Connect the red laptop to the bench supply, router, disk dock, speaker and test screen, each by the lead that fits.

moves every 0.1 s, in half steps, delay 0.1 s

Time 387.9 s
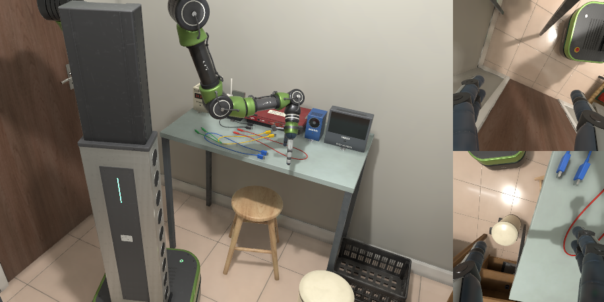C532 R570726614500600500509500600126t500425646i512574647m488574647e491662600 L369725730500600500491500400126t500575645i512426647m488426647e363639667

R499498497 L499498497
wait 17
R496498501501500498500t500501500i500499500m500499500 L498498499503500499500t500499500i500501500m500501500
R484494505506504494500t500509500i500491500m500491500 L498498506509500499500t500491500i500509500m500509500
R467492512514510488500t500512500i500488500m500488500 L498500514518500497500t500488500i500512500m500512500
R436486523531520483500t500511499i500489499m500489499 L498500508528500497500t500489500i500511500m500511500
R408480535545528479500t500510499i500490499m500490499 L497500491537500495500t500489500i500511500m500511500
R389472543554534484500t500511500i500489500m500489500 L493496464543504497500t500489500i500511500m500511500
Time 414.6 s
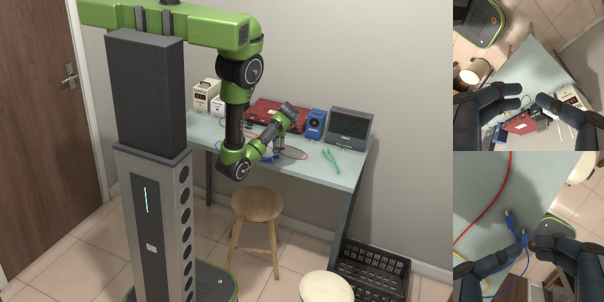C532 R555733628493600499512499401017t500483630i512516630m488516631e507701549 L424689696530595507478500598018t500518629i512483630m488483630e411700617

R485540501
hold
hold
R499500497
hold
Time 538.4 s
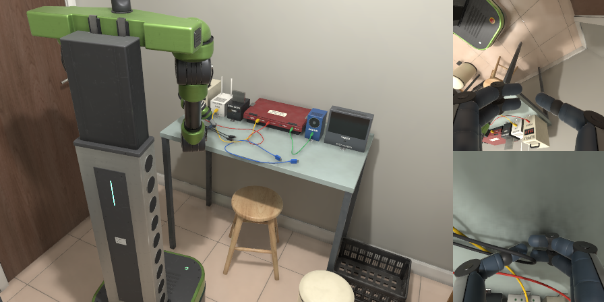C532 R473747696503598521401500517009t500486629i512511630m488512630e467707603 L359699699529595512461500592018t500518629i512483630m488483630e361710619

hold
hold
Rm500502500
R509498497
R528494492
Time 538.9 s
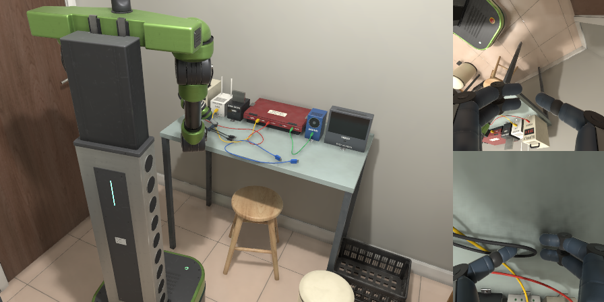C532 R473747696503598521401500517030t500476630i512523631m488523631e467707603 L359699699529595512461500592018t500518629i512483630m488483630e361710619

R545488490501502504500
R554478488501504511500
R559470488503508516500
R557466485505510518500
R556468478504510520500
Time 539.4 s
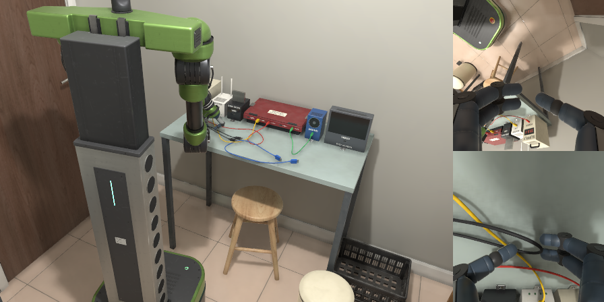C532 R481744695499598521402495519030t500476630i512523631m488523631e469707602 L359699699529595512461500592018t500518629i512483630m488483630e361710619

R554478469504510520500
R550490462504510520500
R545500458505510518500
R535506463504508514500
hold
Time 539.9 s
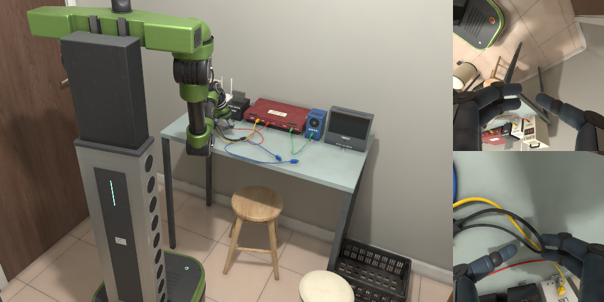C532 R493740688485596525406478526030t500476630i512523631m488523631e474708598 L359699699529595512461500592018t500518629i512483630m488483630e361710619

R509502490
hold
hold
hold
R496498499t500502500i500497500m500497500
R494498500t500502499i500498499m500498499
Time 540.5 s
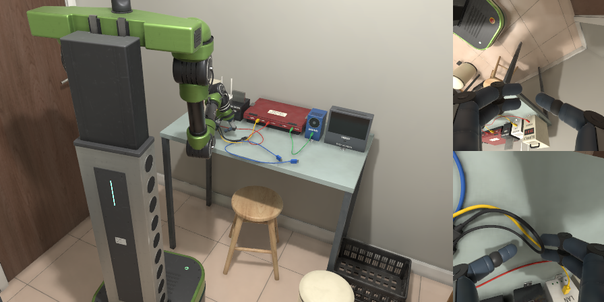C532 R495741687483595526407476527030t500476630i512523631m488523631e474709595 L359699699529595512461500592018t500518629i512483630m488483630e361710619

R492496499t500503500i500497500m500497500
R492496499t500501500i500499500m500499500
R491496501t500503499i500498499m500497499
R491496501t500505500i500495500m500495500
R491498501
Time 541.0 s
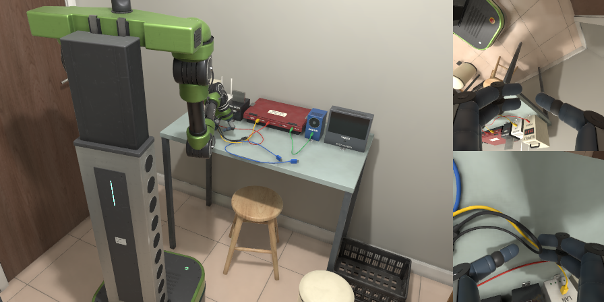C532 R493740687484595526407476527025t500479629i512520630m488521630e474709596 L359699699529595512461500592018t500518629i512483630m488483630e361710619

R492498499t500504501i500496501m500495501
Rt500505500i500495500m500495500
Rt500501500i500499500m500499500
Rt500503499i500498499m500498499
R501498498t500503500i500497500m500496500
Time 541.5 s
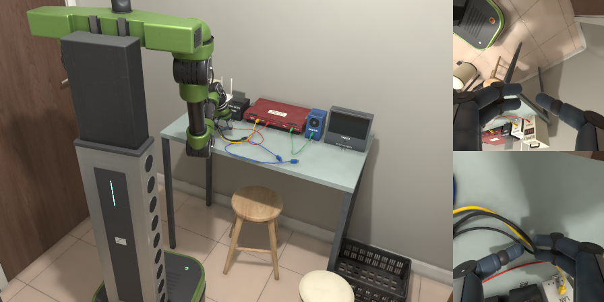C532 R492740687483595526407476527012t500485629i512514631m488515631e474709596 L359699699529595512461500592018t500518629i512483630m488483630e361710619

Rt500505500i500495500m500495500
Rt500504500i500495500m500495500
Rt500505500i500495500m500495500
Rt500505500i500495500m500495500
Rt500505500i500495500m500495499
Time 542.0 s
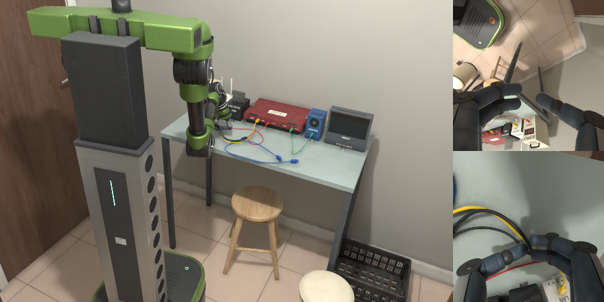C532 R492740687483595526407476527000t500492629i512508631m488509631e474709596 L359699699529595512461500592018t500518629i512483630m488483630e361710619

R502488501501500498500t500505500i500495500m500494499
R504468506502500492500t500505500i500495500m500494499
R507446511504500487500t500502498i500499499m500497498
R510436514504500482500t500505496i500497498m500495497
R515430513504500482500t500508495i500495497m500493496
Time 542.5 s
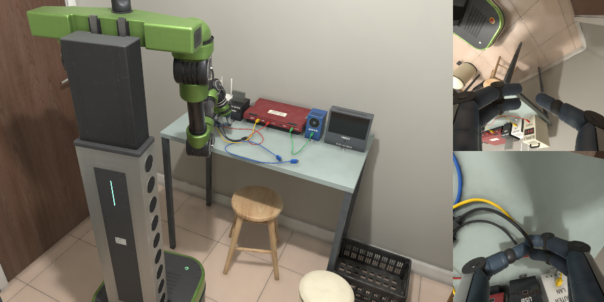C532 R493734689488595527406480527000t500494631i512504631m488507632e474708597 L359699699529595512461500592018t500518629i512483630m488483630e361710619

R517432512504500482500
R521432507504500480500
R523434506504500480500
R529434501504500480500
R532436498504500482500
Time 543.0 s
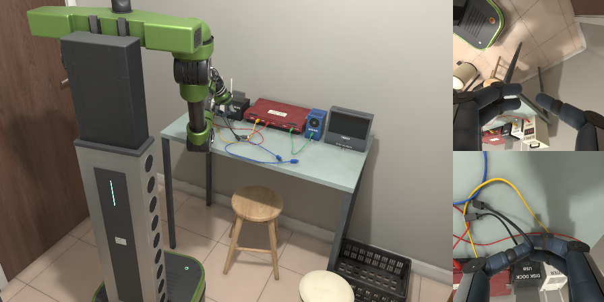C532 R497720691501595530404493527000t500495630i512503631m488507632e473707603 L359699699529595512461500592018t500518629i512483630m488483630e361710619

R535438495504500482500
R540442492504500480500
R544446489504500480500
R547448486504502480500
R547454484504502482500
